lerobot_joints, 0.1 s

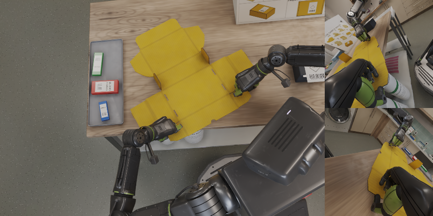R joints 56 63 -78 114 101 -49 -52, 359 -159 857, 0 8 -100, 2 100 8, 14, tips 17 26 106, 17 67 107, 6 43 75, -10 40 67, -22 39 59. L joints 20 58 -34 113 96 -64 -58, 352 187 857, 2 -15 -99, -4 99 -15, 15, tips 17 -25 106, 17 -67 108, 6 -43 75, -10 -40 66, -21 -39 59. Torso joints 436. Base. Camera 9 262 2179, 33 -7 -94, -47 -88 -10
{"right_j1.pos": 55.5, "right_j2.pos": 62.6, "right_j3.pos": -77.9, "right_j4.pos": 113.6, "right_j5.pos": 100.6, "right_j6.pos": -48.8, "right_j7.pos": -52.3, "right_grip.pos": 15, "right_thumb_x.pos": 17.2, "right_thumb_y.pos": 25.6, "right_thumb_z.pos": 106.2, "right_index_x.pos": 17.4, "right_index_y.pos": 66.5, "right_index_z.pos": 107.1, "right_middle_x.pos": 6.1, "right_middle_y.pos": 43.3, "right_middle_z.pos": 74.5, "right_ring_x.pos": -9.7, "right_ring_y.pos": 40.3, "right_ring_z.pos": 66.6, "right_little_x.pos": -21.6, "right_little_y.pos": 38.9, "right_little_z.pos": 59.3, "left_j1.pos": 19.6, "left_j2.pos": 58.3, "left_j3.pos": -34.0, "left_j4.pos": 113.3, "left_j5.pos": 95.5, "left_j6.pos": -64.2, "left_j7.pos": -58.3, "left_grip.pos": 16, "left_thumb_x.pos": 17.2, "left_thumb_y.pos": -25.5, "left_thumb_z.pos": 106.4, "left_index_x.pos": 17.3, "left_index_y.pos": -67.4, "left_index_z.pos": 107.8, "left_middle_x.pos": 6.1, "left_middle_y.pos": -43.4, "left_middle_z.pos": 74.6, "left_ring_x.pos": -9.9, "left_ring_y.pos": -40.2, "left_ring_z.pos": 65.8, "left_little_x.pos": -20.8, "left_little_y.pos": -38.9, "left_little_z.pos": 59.3, "t1.pos": 436.4, "forward.pos": 0.0, "left.pos": 0.0, "turn_left.pos": 0.0}

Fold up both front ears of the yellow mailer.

{"right_j1.pos": 55.7, "right_j2.pos": 61.6, "right_j3.pos": -78.3, "right_j4.pos": 114.1, "right_j5.pos": 98.9, "right_j6.pos": -48.4, "right_j7.pos": -50.2, "right_grip.pos": 15, "right_thumb_x.pos": 17.1, "right_thumb_y.pos": 25.9, "right_thumb_z.pos": 106.0, "right_index_x.pos": 16.9, "right_index_y.pos": 68.1, "right_index_z.pos": 107.9, "right_middle_x.pos": 6.0, "right_middle_y.pos": 43.4, "right_middle_z.pos": 74.9, "right_ring_x.pos": -9.7, "right_ring_y.pos": 40.4, "right_ring_z.pos": 66.7, "right_little_x.pos": -21.3, "right_little_y.pos": 38.8, "right_little_z.pos": 59.7, "left_j1.pos": 20.4, "left_j2.pos": 57.3, "left_j3.pos": -34.6, "left_j4.pos": 113.2, "left_j5.pos": 95.2, "left_j6.pos": -65.0, "left_j7.pos": -57.5, "left_grip.pos": 15, "left_thumb_x.pos": 17.2, "left_thumb_y.pos": -25.8, "left_thumb_z.pos": 106.2, "left_index_x.pos": 16.5, "left_index_y.pos": -68.0, "left_index_z.pos": 108.3, "left_middle_x.pos": 6.1, "left_middle_y.pos": -43.4, "left_middle_z.pos": 74.8, "left_ring_x.pos": -9.8, "left_ring_y.pos": -40.6, "left_ring_z.pos": 66.5, "left_little_x.pos": -21.1, "left_little_y.pos": -39.1, "left_little_z.pos": 59.4, "t1.pos": 436.3, "forward.pos": 0.1, "left.pos": 0.0, "turn_left.pos": 0.0}
